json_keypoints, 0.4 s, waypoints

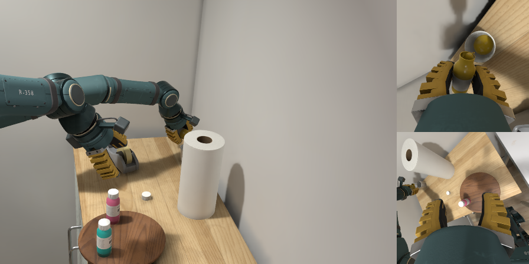R 522 -69 1179, 56 13 -82, -33 -87 -37, 62. L 809 364 984, 42 26 -87, -75 -43 -50, 31. Camera 391 -936 1725, 30 83 -47, 95 -29 10
{"right": {"points": [454.7, -85.4, 1276.9, 535.2, -33.8, 1193.6, 508.3, -105.1, 1163.7]}, "left": {"points": [758.6, 333.6, 1088.0, 790.4, 353.4, 971.2, 828.6, 375.5, 996.4]}}

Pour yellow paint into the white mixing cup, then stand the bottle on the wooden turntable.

{"right": {"points": [454.5, -85.5, 1276.9, 534.9, -34.5, 1193.4, 508.3, -104.8, 1164.0]}, "left": {"points": [746.5, 358.6, 1084.3, 803.4, 356.8, 978.1, 817.4, 367.9, 987.3]}}
